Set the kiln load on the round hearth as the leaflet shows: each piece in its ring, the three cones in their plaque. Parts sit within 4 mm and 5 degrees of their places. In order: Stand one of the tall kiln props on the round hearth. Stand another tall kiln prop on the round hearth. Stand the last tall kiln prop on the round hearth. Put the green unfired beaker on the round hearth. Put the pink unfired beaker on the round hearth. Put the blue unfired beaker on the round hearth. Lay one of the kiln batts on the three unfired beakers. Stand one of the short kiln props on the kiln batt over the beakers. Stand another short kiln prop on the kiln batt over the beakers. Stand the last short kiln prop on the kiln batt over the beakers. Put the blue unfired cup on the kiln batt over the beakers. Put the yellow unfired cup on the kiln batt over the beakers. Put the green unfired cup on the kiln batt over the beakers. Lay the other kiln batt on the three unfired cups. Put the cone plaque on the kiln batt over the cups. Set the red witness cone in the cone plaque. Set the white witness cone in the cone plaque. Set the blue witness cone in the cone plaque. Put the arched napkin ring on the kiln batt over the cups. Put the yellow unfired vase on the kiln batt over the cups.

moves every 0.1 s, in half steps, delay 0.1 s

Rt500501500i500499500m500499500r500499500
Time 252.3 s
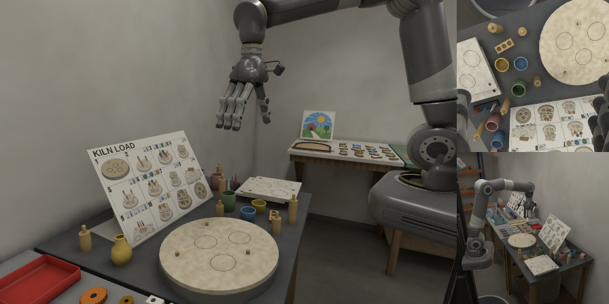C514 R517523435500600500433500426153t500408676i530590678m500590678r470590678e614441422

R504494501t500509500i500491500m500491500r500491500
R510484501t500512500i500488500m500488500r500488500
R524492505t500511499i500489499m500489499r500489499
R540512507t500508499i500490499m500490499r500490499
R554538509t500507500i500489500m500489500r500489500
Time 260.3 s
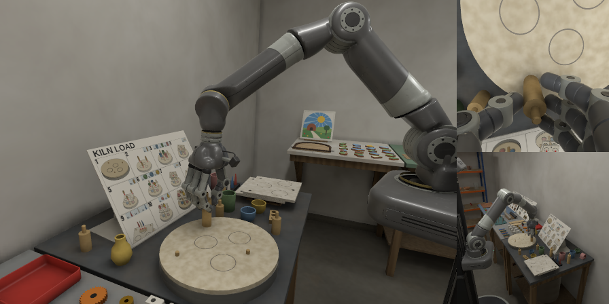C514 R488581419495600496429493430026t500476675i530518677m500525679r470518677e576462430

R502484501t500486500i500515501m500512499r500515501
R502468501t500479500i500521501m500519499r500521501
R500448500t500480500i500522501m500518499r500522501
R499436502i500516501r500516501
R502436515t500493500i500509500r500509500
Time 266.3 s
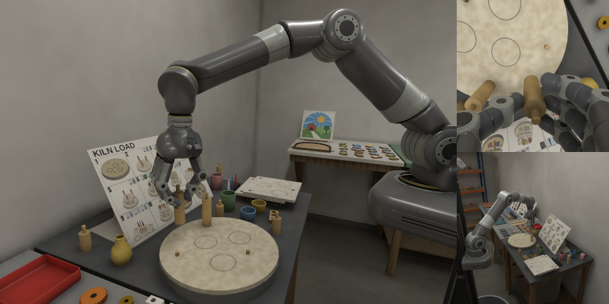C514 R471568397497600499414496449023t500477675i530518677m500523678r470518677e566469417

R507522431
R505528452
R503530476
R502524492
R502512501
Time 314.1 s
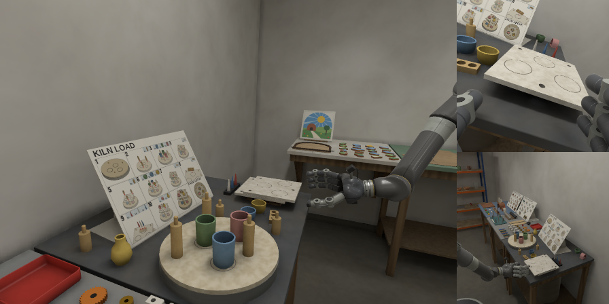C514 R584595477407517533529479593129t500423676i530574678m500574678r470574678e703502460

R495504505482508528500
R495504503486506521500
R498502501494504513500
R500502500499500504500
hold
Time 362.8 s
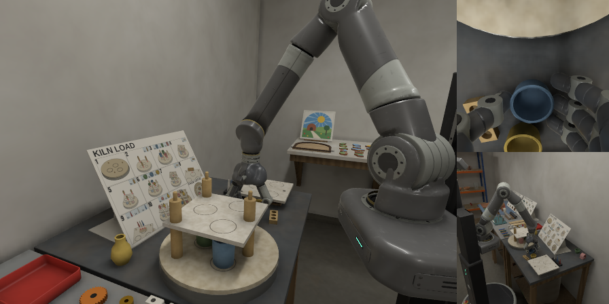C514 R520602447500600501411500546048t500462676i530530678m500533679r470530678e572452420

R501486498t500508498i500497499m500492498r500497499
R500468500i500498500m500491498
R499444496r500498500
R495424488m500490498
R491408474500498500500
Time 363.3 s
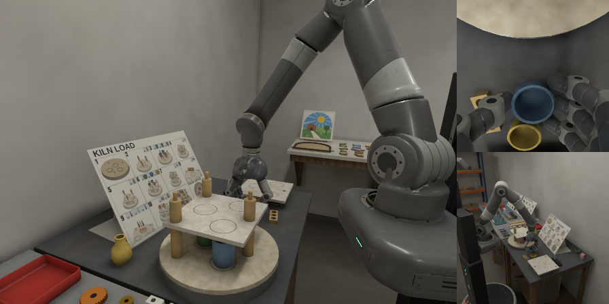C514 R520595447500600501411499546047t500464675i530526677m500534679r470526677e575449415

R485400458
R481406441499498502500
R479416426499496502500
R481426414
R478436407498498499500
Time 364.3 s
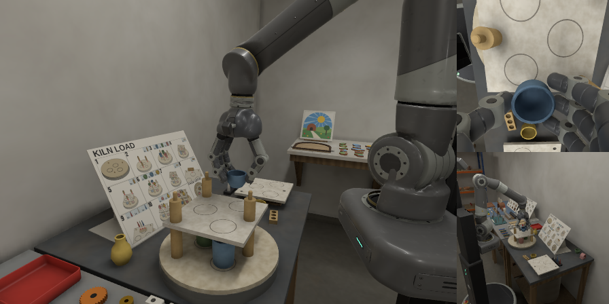C514 R507556407497600503409496541047t500464675i530526677m500534679r470525677e589438374

R425518462498496501500
R441534479e450514573
R461540489e460514561
R482536497
R496526499
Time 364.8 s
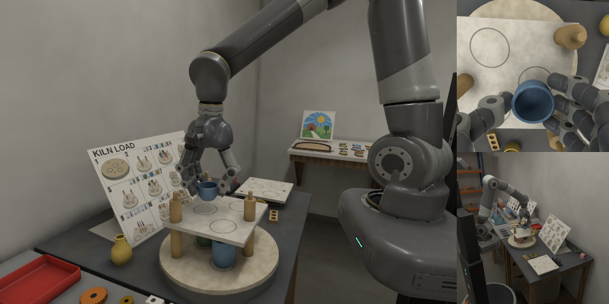C514 R489562398497600502408497539047t500464675i530526677m500534679r470525677e576441392

R500512500
R500502500
hold
hold
R500504500
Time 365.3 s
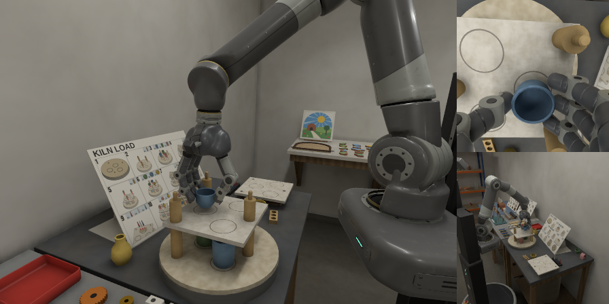C514 R489565398496600502408496539047t500464675i530526677m500534679r470525677e574442394

R499508502
R499512502
R502512501
R502512501
R499508502
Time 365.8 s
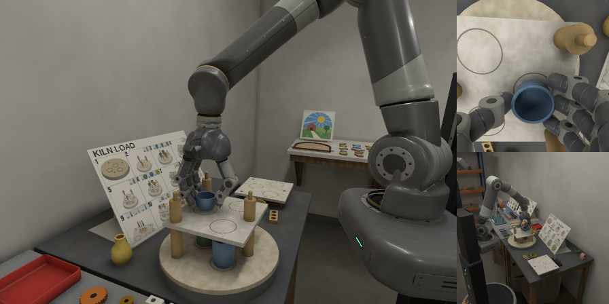C514 R489568398496600502408496539047t500464675i530526677m500534679r470525677e573443395

hold
hold
hold
R500502500500498500500t500503500m500495499
Rt500499500m500499500
Rt500498500i500502500m500501500r500502500
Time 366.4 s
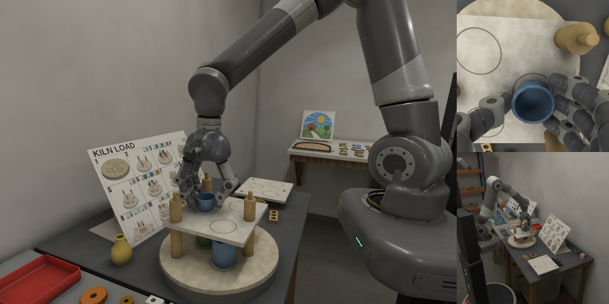C514 R489568398496600502408496538047t500465675i530526677m500534679r470525677e573443396

R500500500500502500500t500497500i500503500m500503500r500503500
Rt500496500i500505500m500504500r500505500
R500496500t500492500i500512500m500508499r500513500
R500484500t500484501i500520501m500514500r500521501
R499472502t500478500i500526501m500520499r500526501
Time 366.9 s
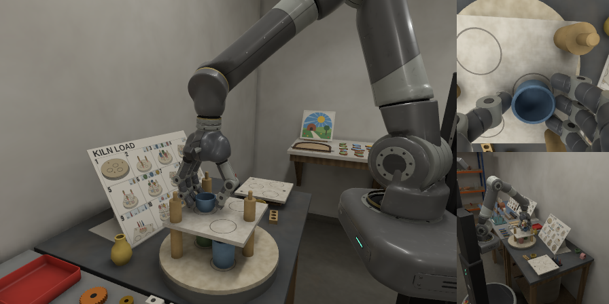C514 R489568398496600502408496539056t500460675i530531677m500539679r470531677e573443396

R500462506498498499500i500522501m500517500r500522501
R500460515i500514500r500514500
R499470541498494499500t500495500
R500482568498488499500
R505500593496484499500
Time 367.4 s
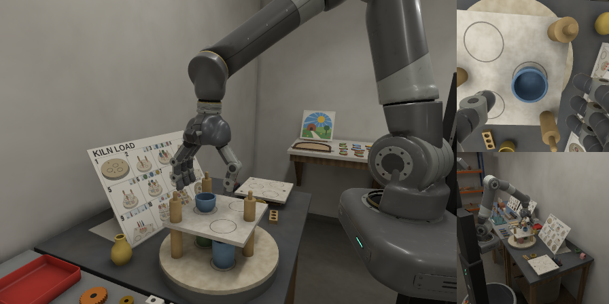C514 R489559402496600501407496536097t500439676i530559678m500559678r470559678e577441393

R512516607496484499500e496514557
R524528606496482499500e502516561
R538538602498482499500e508516554
R551544591498482499500
R563548580498484499500
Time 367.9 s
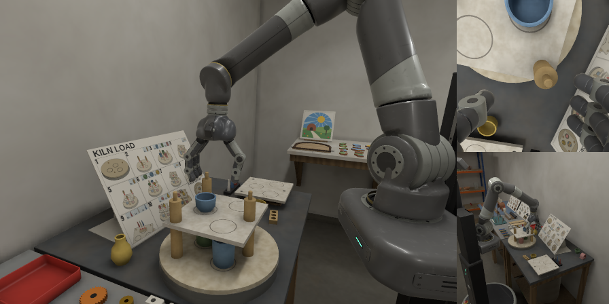C514 R494564430497600496402498520099t500438676i530560678m500560678r470560678e577445406

R573550572498484499500
R579552566498484499500
R580550564499486498500
R579550560499488498500
R570548553498488499500
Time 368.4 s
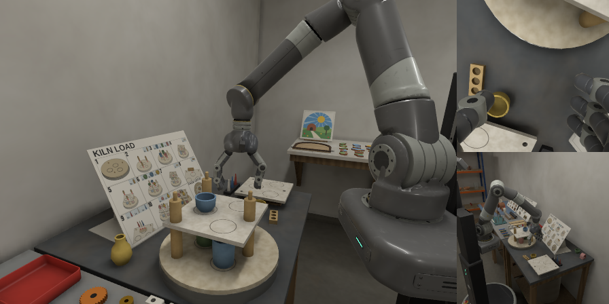C514 R514578450499600493400499505099t500438676i530560678m500560678r470560678e583449417

R562546544498490499500
R550540535501492498500e517518534
R536536527501494498500
R520530516
R510522509
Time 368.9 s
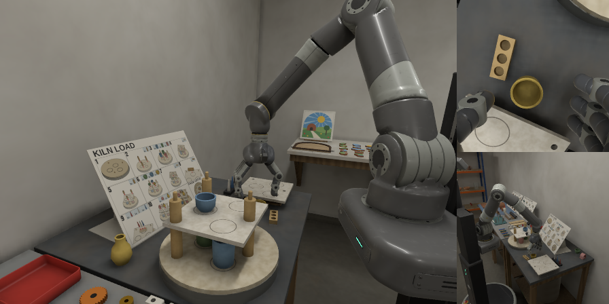C514 R529590461500600491400500496099t500438676i530560678m500560678r470560678e588453427

R503512503
hold
hold
hold
R501508498500498500500t500510500i500492500m500492500r500492500
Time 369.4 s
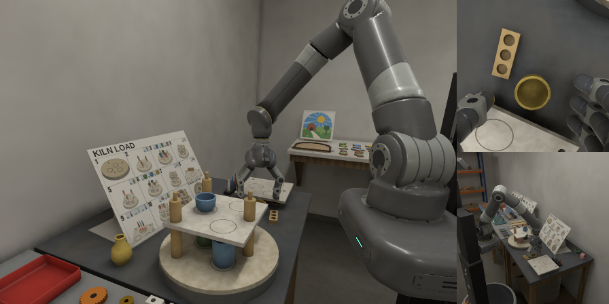C514 R531594462500600491400500496099t500438676i530560678m500560678r470560678e588455429

R501520498t500514500i500489500m500489500r500488500
R501528498i500489500m500489500
R501532498502500501500t500507500i500488500m500488500r500488500
R501526498t500510500i500488500m500488500r500488500
R501518498t500511500i500488500m500488500r500488500
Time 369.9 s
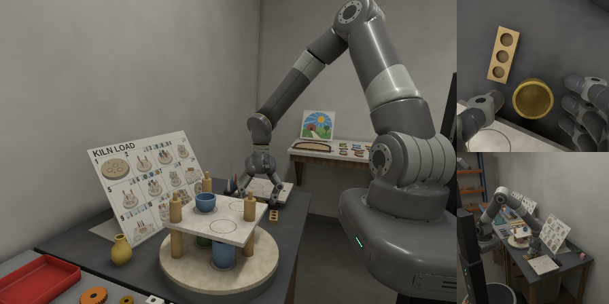C514 R531600462500600491400500495072t500451676i530546678m500546678r470546678e587457432

Rt500512500i500488500m500488500r500488500
R502502501t500512500i500494500m500494500r500495500
Rt500505500i500494500m500494500r500494500
R500500500t500501500i500499500m500499500r500499500
Rt500502499i500498499m500496499r500498499
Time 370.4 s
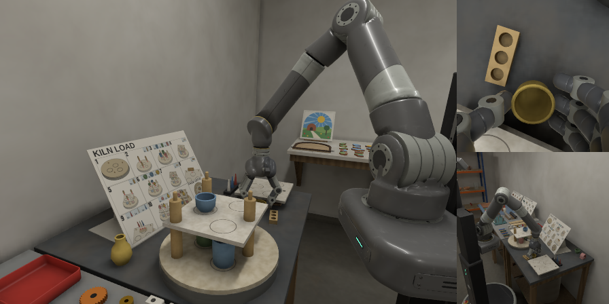C514 R531602462500600492400500495049t500463676i530533678m500535679r470533678e586458433

Rt500506498i500498499m500495498r500497499
Rt500508498i500497499m500494499
hold
R500498500t500507499i500497500m500492499r500497500
R500486500t500507499
R499470498501502498500i500498500m500490498
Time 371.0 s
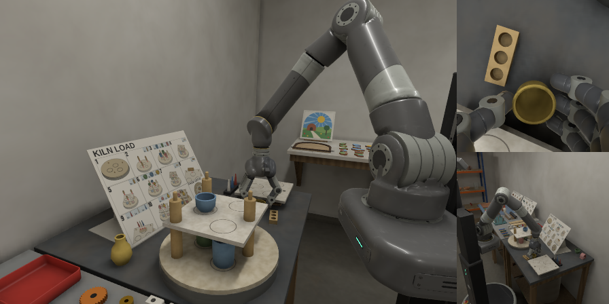C514 R531602462500600492400500495047t500465675i530530677m500536679r470530677e586458433

R496450486500508500500i500498500m500489498r500498500
R490436470499516502500t500507499
R484426448499524502500
R477422427500530500500
R472426415500532500500
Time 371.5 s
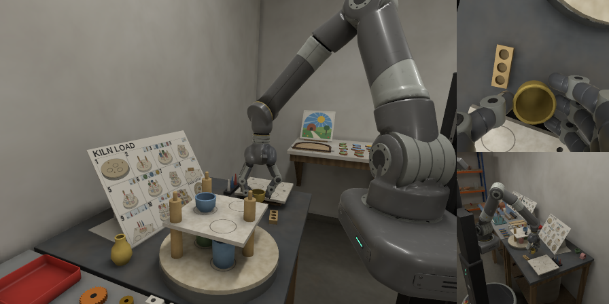C514 R529587455499600492400499507047t500466676i530527677m500535679r470527677e588449420

R471432411498534501500m500491499
R470436408498534501500t500506499
R468440406499534502500m500491498
R469446404499534502500t500505499
R470454406498534501500t500504499r500501500
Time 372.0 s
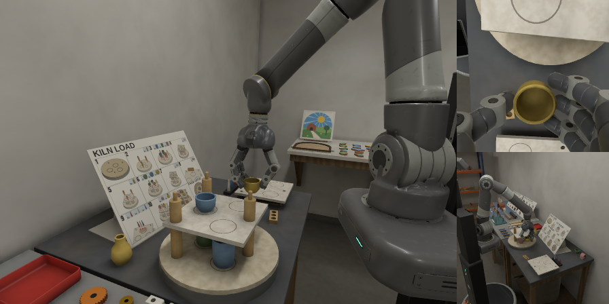C514 R521568431495600495407498538047t500466676i530527677m500536679r470527677e587439388

R470464413498532501500i500501500e505498408
R474474422499530502500m500492498
R479486436499528502500m500490498
R483498450498522501500
R488510468498516501500t500506499i500499500r500499500
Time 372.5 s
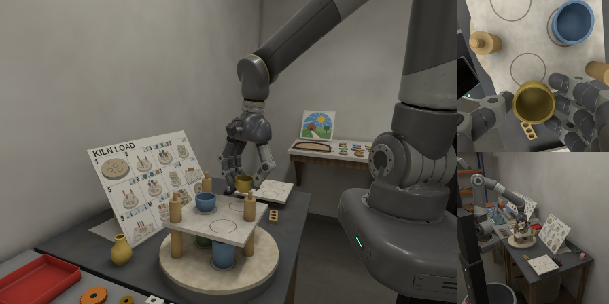C514 R513559408492600497423496564047t500465676i530528677m500535679r470527677e589439363

R491520479499512502500t500507499m500489498
R497524489
R499522498
R499512502t500506498m500491498
hold
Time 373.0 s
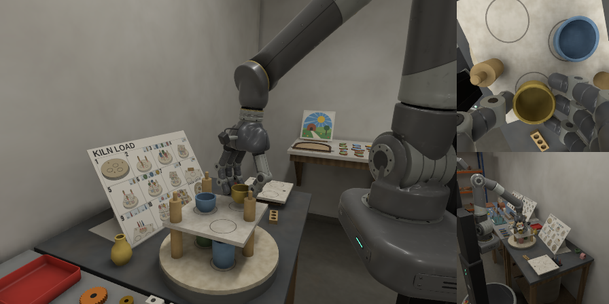C514 R512564403491600498429495570047t500465676i530527677m500535679r470527677e588439365

R501500498t500505499m500492498r500501500
Ri500501500
Rm500490498
R499504502498500499500t500506499i500500499r500499500
R500508500i500499500r500499500
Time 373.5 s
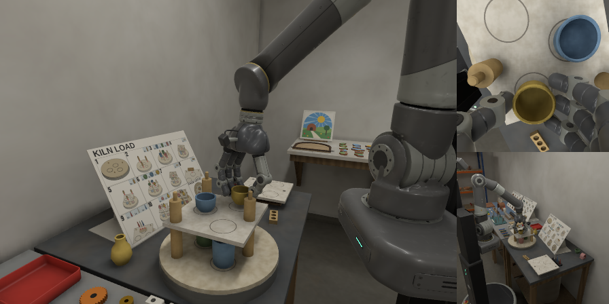C514 R512565403491600498429495570047t500465676i530527677m500535679r470527677e588439366

R499510502498500499500m500490498
R498510499498500499500
R498510499498500499500
R499508502
hold
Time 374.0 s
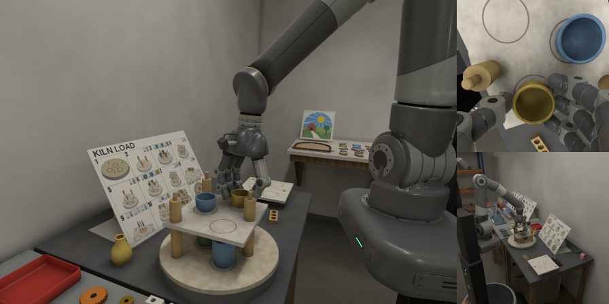C514 R511568403492600496429497570047t500465676i530526677m500535679r470526677e587439372

hold
Rt500504499m500493499
Rt500501500m500498500
Rt500499500i500501500m500501500r500501500
R500502500498502499500t500498500i500503500m500502500r500503500
R500500500t500496500i500504500m500503500r500504500
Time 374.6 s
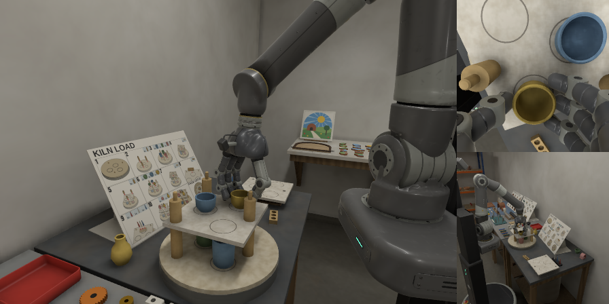C514 R511568403492600496429497570049t500465676i530526677m500536679r470526677e587439372

R500496500500500500500t500495500i500505500m500504500r500505500
R500488500t500489499i500515500m500511499r500515500
R500478500t500490500i500515501m500508500r500515501
R500470500m500505500
R501466498i500506500m500501499r500506500
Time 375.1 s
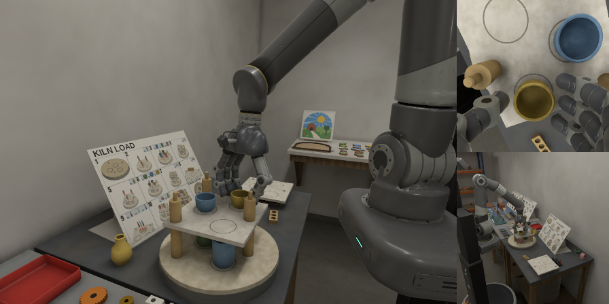C514 R511566403492600495430498571067t500456676i530539678m500545679r470540678e588439369

R501472498e501504465
R500480500
R499490502i500501500
hold
hold
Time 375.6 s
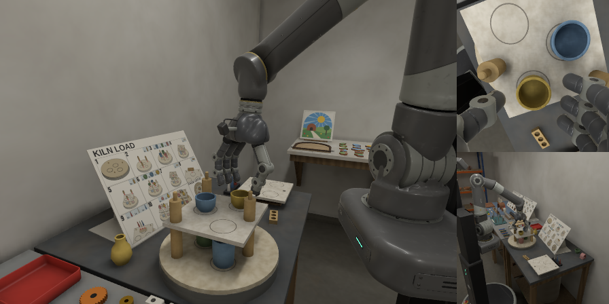C514 R511559403492600495430498571071t500452676i530545678m500546678r470545678e589439361

hold
B500500498
B499500492
B496500484
B493500476
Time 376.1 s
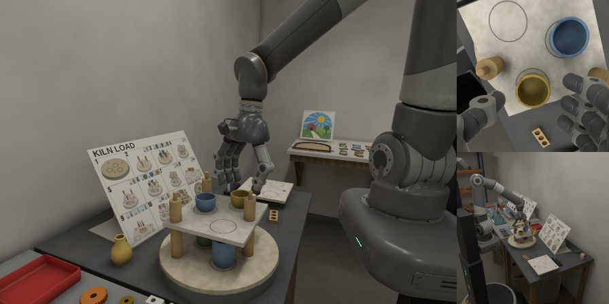C514 R512559405492600495431498572071t500452676i530545678m500546678r470545678e589439362

B491500468
R501500502 B489500460
B487501452
B485501446
B483501441
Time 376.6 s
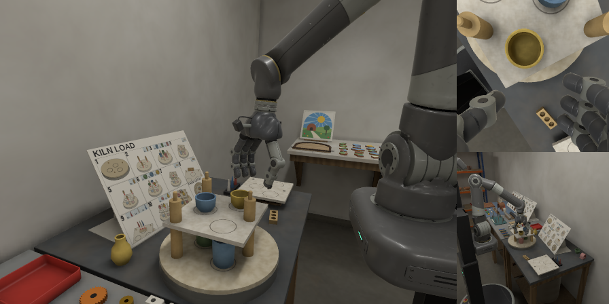C514 R524559418491600496442498582071t500452676i530545678m500546678r470545678e593439364

B481501436
B480501430
B479501426
B479502423
B478502421
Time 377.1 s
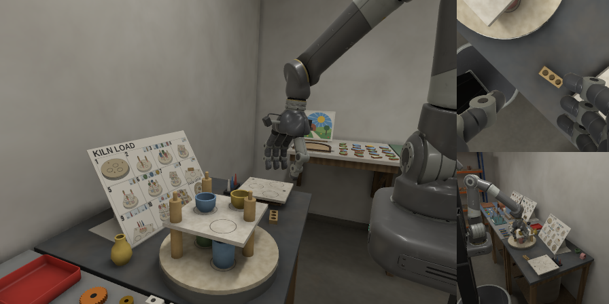C514 R549559436491600499465498594071t500452676i530545678m500546678r470545678e601439366

B477502421
B477502420
B477502420
B478502421
B478502422
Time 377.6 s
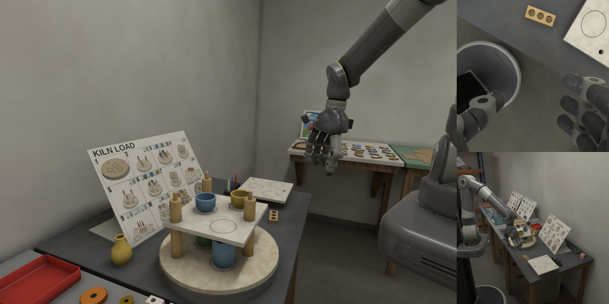C514 R583559448491600501496498600071t500452676i530545678m500546678r470545678e611439366

B479502426
B480502430
B481502434
B483501439
B484501445
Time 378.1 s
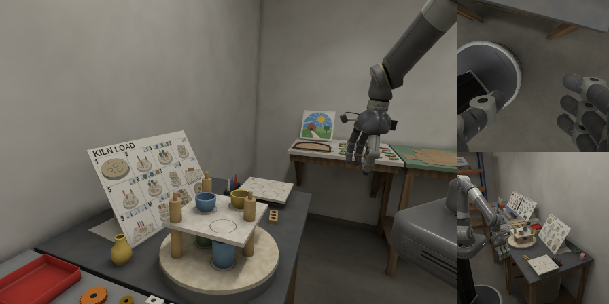C514 R616559450491600504523498597071t500452676i530545678m500546678r470545678e620439363

B486501450
B488501457
B490501464
B492501472
B495501480
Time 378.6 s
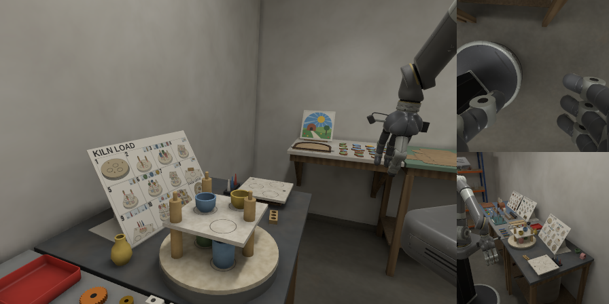C514 R635559446492600505539498592071t500452676i530545678m500546678r470545678e625439359

B497501488
R498500501 B500501497
B508501507
B519501518
B531501527
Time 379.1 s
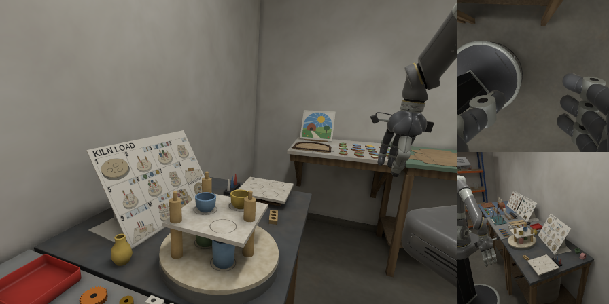C514 R635559447492600506540498592071t500452676i530545678m500546678r470545678e626439360

R497502503 B541502535
B550502544
B556503551
B561503557
B564503560
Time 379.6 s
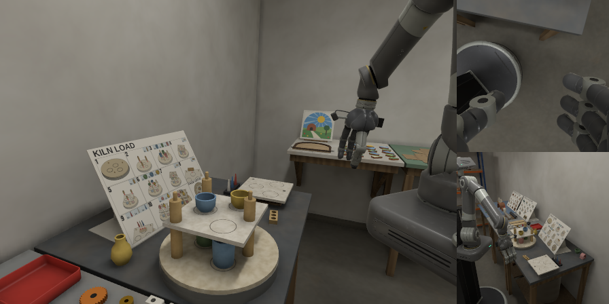C514 R608559469491600504523498597071t500452676i530545678m500546678r470545678e616439379

B563503561
B561503560
B557503556
B551503550
R501498498 B542502541
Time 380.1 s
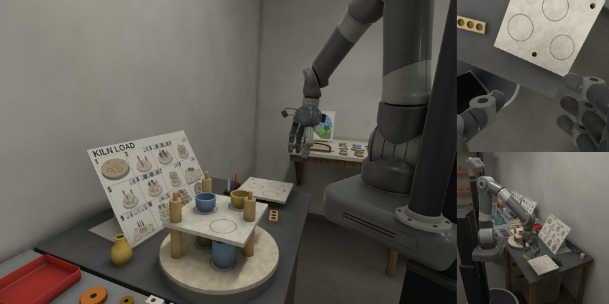C514 R569559490491600502500498600071t500452676i530545678m500546678r470545678e597439404

B532501530
B521501520
B510501509
R504500499
hold
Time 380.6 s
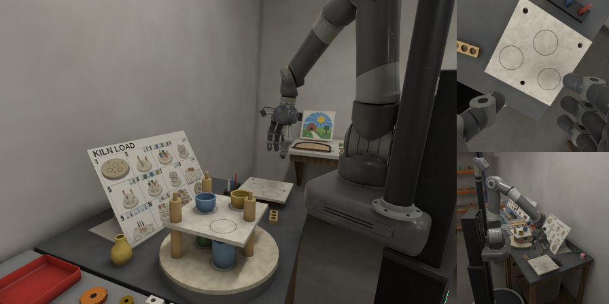C514 R554559495491600501492498600071t500452676i530545678m500546678r470545678e586439413

hold
R498500501
hold
hold
hold
